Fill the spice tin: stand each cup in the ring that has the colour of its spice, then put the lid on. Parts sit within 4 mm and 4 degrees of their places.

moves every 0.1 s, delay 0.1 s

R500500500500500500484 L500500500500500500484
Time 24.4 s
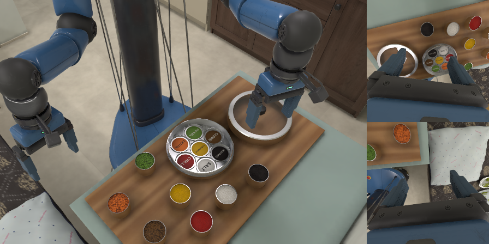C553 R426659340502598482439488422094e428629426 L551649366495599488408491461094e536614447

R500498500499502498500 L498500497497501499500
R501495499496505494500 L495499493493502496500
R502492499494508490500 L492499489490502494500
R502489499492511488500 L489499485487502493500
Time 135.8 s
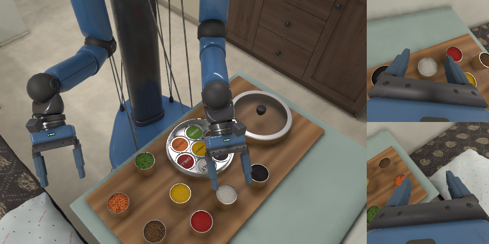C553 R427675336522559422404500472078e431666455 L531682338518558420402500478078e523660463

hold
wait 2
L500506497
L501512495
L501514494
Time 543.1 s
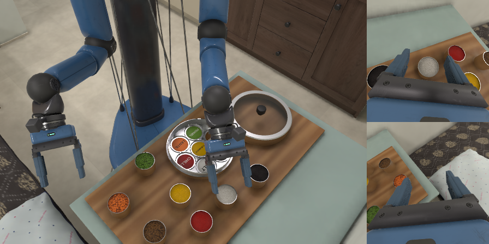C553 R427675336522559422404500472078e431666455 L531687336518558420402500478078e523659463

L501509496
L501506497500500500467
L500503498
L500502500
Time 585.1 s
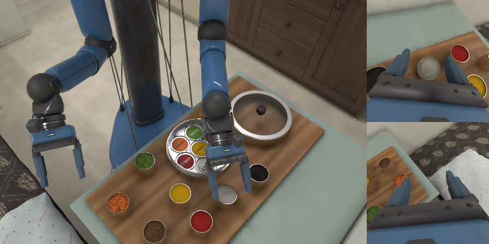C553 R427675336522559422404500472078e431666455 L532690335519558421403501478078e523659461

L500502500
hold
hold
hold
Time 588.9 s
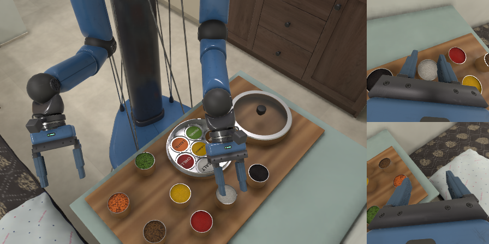C553 R427675336522559422404500472078e431666455 L532686335518558421402500478045e523659461

L499501506
L500504503
L500502501
hold
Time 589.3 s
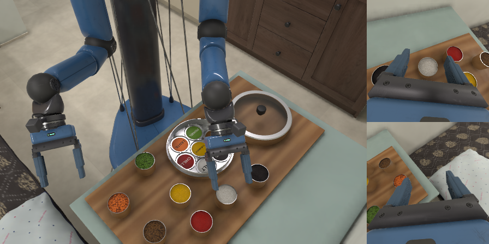C553 R427675336522559422404500472078e431666455 L531683338518558420402500478078e523660464

hold
L501506498
L501513495
L501514493
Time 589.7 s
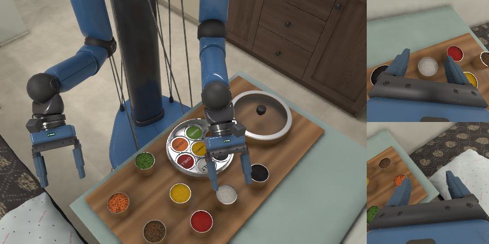C553 R427675336522559422404500472078e431666455 L531684338518558421402500478078e523660463

L501512494
L501509496
L501506498500500500467
L500503499
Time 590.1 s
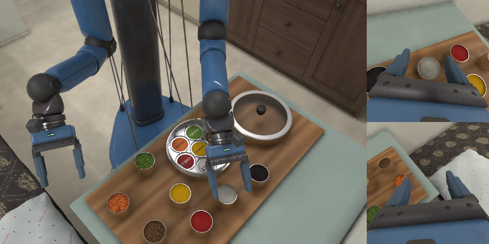C553 R427675336522559422404500472078e431666455 L532690335518558421402501478078e523659462

L500502499
hold
hold
hold
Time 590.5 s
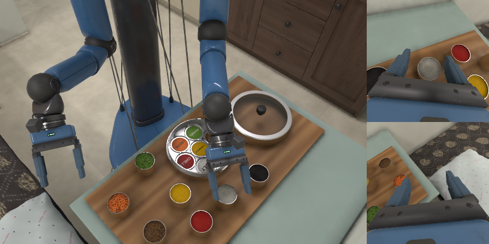C553 R427675336522559422404500472078e431666455 L532691334518558421402501478068e523659461

hold
hold
hold
L500492501
L500484501500500500533
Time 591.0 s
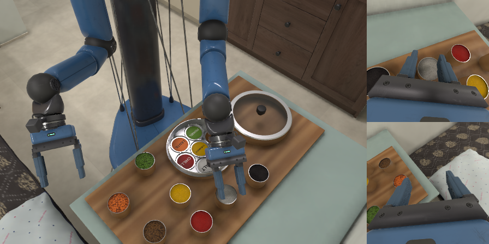C553 R427675336522559422404500472078e431666455 L532691334518558421402501478045e523659461

L499479504
L498478507
L498489508
L499501507
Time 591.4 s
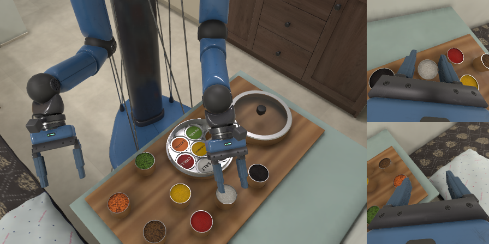C553 R427675336522559422404500472078e431666455 L531683336518558421402501478057e523659462

L500504504
hold
hold
L501507497
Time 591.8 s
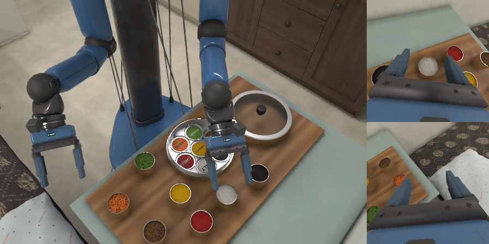C553 R427675336522559422404500472078e431666455 L531683338518558421402501478078e523660464

L501513494
L501514493
L501512494
L501509496
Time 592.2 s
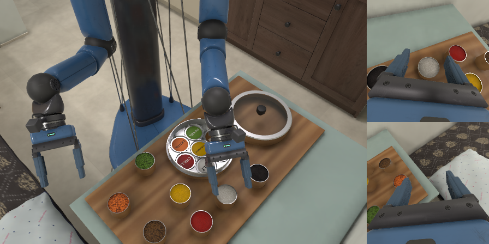C553 R427675336522559422404500472078e431666455 L532687336518558421402501478078e523659462

L501506498499500501467
L500503499
L500502500500500500500
L500501499
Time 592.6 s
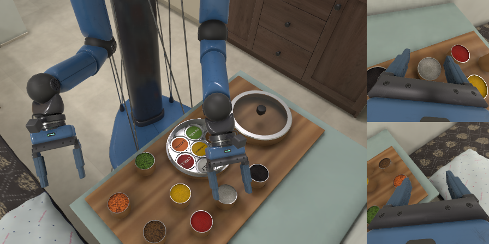C553 R427675336522559422404500472078e431666455 L532691335518557420402500478070e523659461

hold
hold
hold
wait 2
L500492501
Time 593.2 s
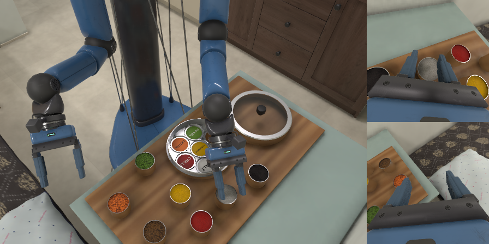C553 R427675336522559422404500472078e431666455 L532691334518558420402500478045e523659461

L500483501500500500533
L499478504
L498478508
L498489509
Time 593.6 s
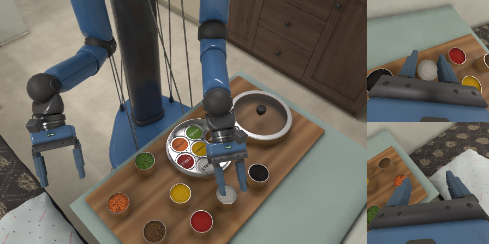C553 R427675336522559422404500472078e431666455 L532685335518558420402500478045e523659462

L499501506
L500505503
hold
hold
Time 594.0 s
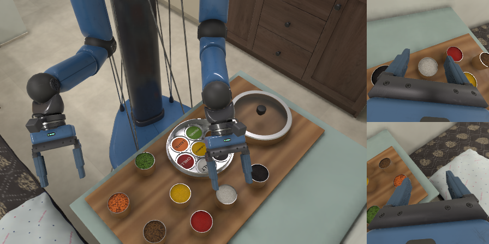C553 R427675336522559422404500472078e431666455 L531683338518557420402500478078e523660464

hold
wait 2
L500506497
L500512494
L501514494
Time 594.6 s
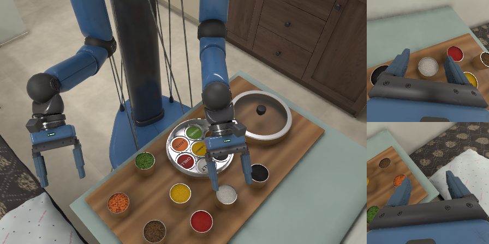C553 R427675336522559422404500472078e431666455 L531684337518558420402500478078e523660464

L501512495
L501509496
L501506497500500500467
L500503498
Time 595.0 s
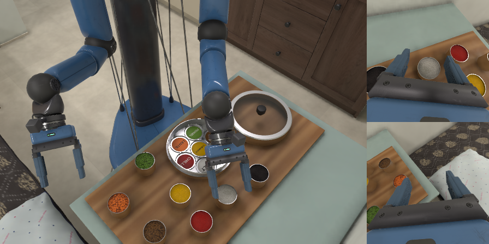C553 R427675336522559422404500472078e431666455 L532690335518558420402500478078e523659462

L500502499
hold
hold
hold
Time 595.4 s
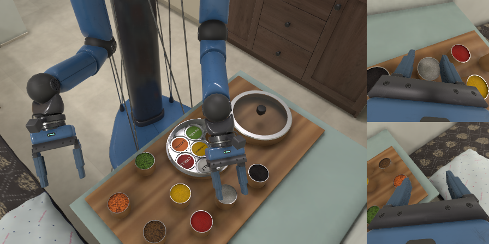C553 R427675336522559422404500472078e431666455 L532691334518558420402500478050e523659461

hold
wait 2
L500492500
L500484501500500500533
L499478505
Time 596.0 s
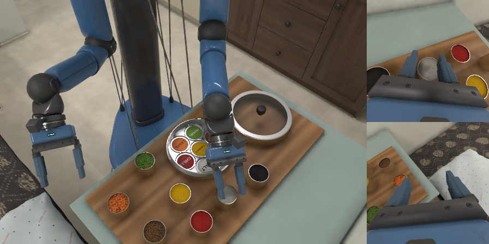C553 R427675336522559422404500472078e431666455 L532690334518558420402500478045e523659461

L498478508
L498489508
L499501506
L500504503
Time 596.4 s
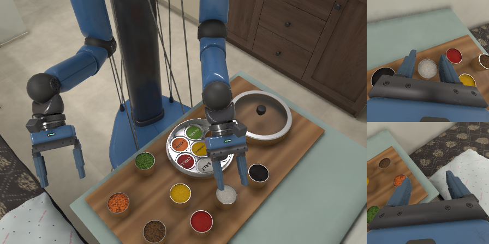C553 R427675336522559422404500472078e431666455 L531682337518558420402500478059e523659463

hold
hold
hold
hold
L501507498
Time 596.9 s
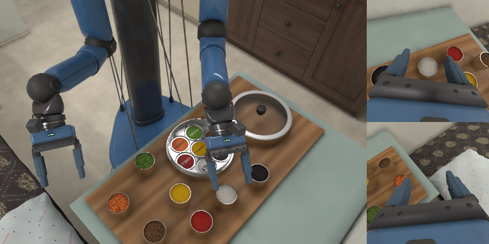C553 R427675336522559422404500472078e431666455 L531683338518558420402500478078e523660464

L501513495
L501514494
L501512494
L501509496
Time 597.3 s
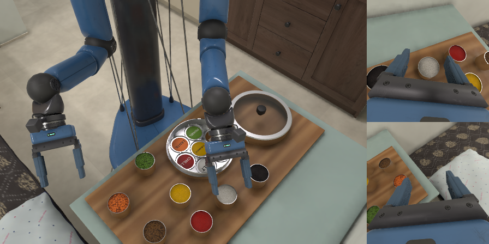C553 R427675336522559422404500472078e431666455 L531687336518558420402500478078e523659463

L500505497500500500467
L500503499
L500502499
hold
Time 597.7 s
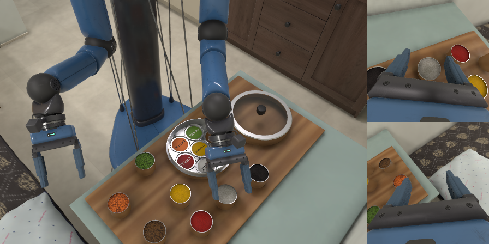C553 R427675336522559422404500472078e431666455 L532690335518558420402500478071e523659461

L500500500
hold
hold
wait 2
L500492500
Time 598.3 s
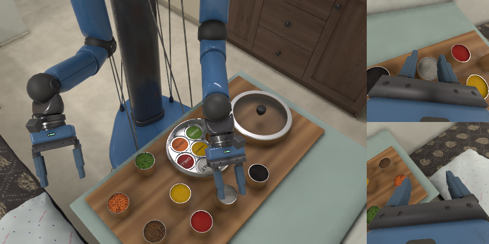C553 R427675336522559422404500472078e431666455 L532691335518558420402500478045e523659461

L500484501500500500533
L499478504
L499478508
L499489508
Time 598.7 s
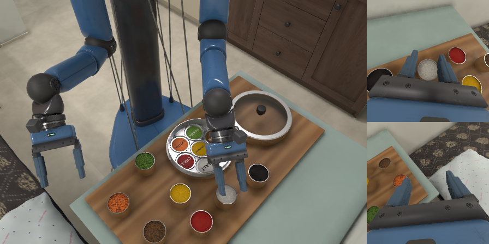C553 R427675336522559422404500472078e431666455 L532685335518558420402500478045e523659462

L499501506
L499504503
hold
hold
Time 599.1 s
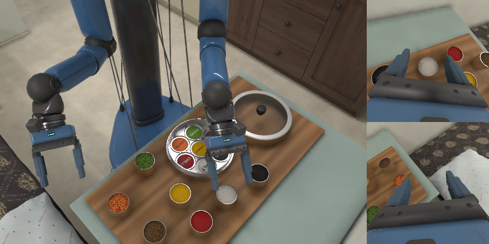C553 R427675336522559422404500472078e431666455 L531683338518558420402500478078e523660464

hold
L501507498
L501513495
L501514494
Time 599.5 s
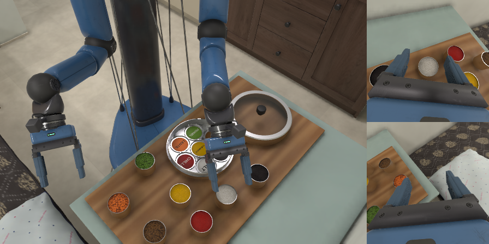C553 R427675336522559422404500472078e431666455 L531685337518558420402500478078e523660464

L501512494
L501509495
L501505497500500500467
L500503499
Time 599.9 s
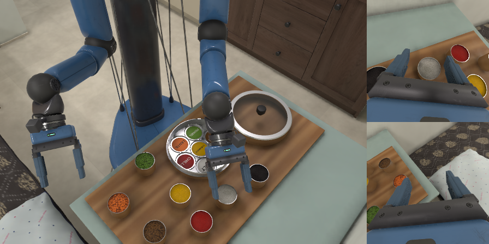C553 R427675336522559422404500472078e431666455 L532690335518558420402500478078e523659462

L500502500
L500501500
hold
hold
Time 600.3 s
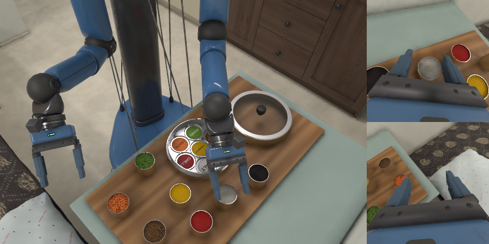C553 R427675336522559422404500472078e431666455 L532691335518558421402500478060e523659461

hold
hold
hold
L500492500
L500484501500500500533
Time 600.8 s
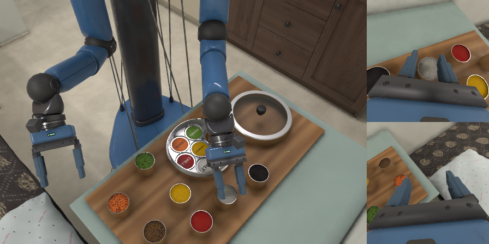C553 R427675336522559422404500472078e431666455 L532691335518558421402500478045e523659461

L499478504
L498478508
L498489508
L499502506
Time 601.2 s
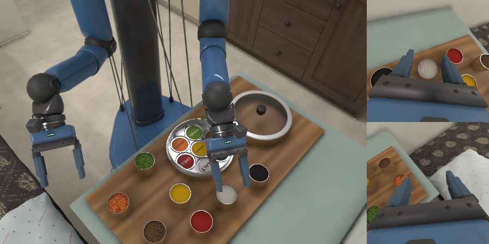C553 R427675336522559422404500472078e431666455 L531682337518558420402500478069e523659462

L500504503
L500502501
hold
hold
L500506498
